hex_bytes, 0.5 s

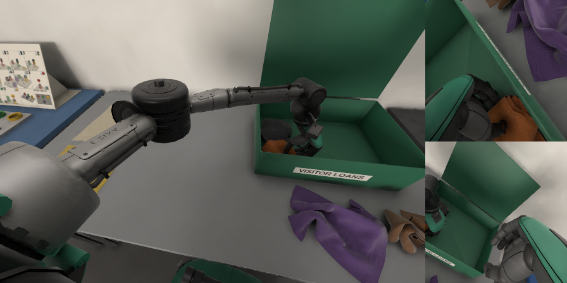R 409 111 182, 2 100 9, 17 -9 98, 32, tips 15 23 124, 21 70 126, 4 70 125, -12 71 122, -27 73 109. L 242 433 326, -33 94 8, -92 -34 17, 27, tips 14 -25 124, 21 -68 125, 4 -68 125, -13 -67 122, -28 -69 109. Base. Head 19 40. Camera 480, -3 74 67, 100 5 0

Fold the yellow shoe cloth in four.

800800800800800800AC48008008008008008008008008008008008008008008008058E25D98FC80A7F291581182A7FF8017BE8007FF7B77FF8007A67FF8097B7801800800800800800
